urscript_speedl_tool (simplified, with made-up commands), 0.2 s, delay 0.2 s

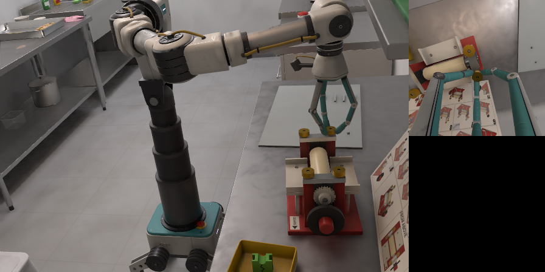R 248 554 1020, 0 100 0, 82 0 57, 21, tips 0 -16 199, 15 8 199, -16 9 199. Base. Camera 727, -6 46 89, 99 13 0

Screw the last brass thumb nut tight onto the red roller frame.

speedl(in_tool([-0.001, 0.003, 0.004, 0.00, 0.00, -1.74]), a=5)
rq_move(218)
set_thumb([0.000, -0.013, 0.001])
set_index([0.007, 0.002, 0.000])
set_middle([-0.009, 0.009, 0.000])
set_base([0.000, 0.000, 0.00])
